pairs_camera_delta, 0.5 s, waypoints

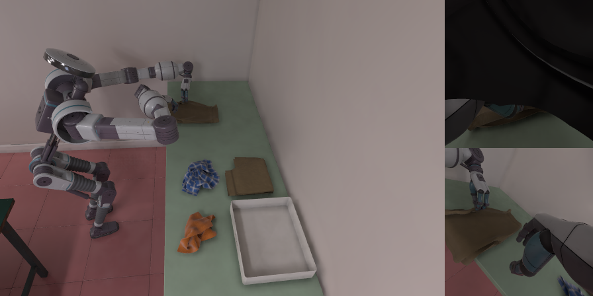R -367 -246 1968, 9 67 74, 88 -40 25, 55, tips 21 20 153, 30 96 154, 5 96 155. L -295 -378 2288, -5 88 48, -6 -48 88, 0, tips 22 -51 151, 31 -70 154, 6 -66 152. Base. Camera 1371, 6 -72 -69

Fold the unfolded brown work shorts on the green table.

R: position x=+0 y=+0 z=+0 grip=-1 thumb thumb_x=+0 thumb_y=+0 thumb_z=+0 index index_x=+0 index_y=+0 index_z=+0 middle middle_x=+0 middle_y=+0 middle_z=+0 | L: position x=-1 y=+1 z=+21 rotation rx=-4.7 ry=-1.5 rz=-1.6 thumb thumb_x=+2 thumb_y=-17 thumb_z=-7 index index_x=-1 index_y=+15 index_z=-6 middle middle_x=+0 middle_y=+3 middle_z=-2 | base forward=+0 left=+0 turn_left=+0.0
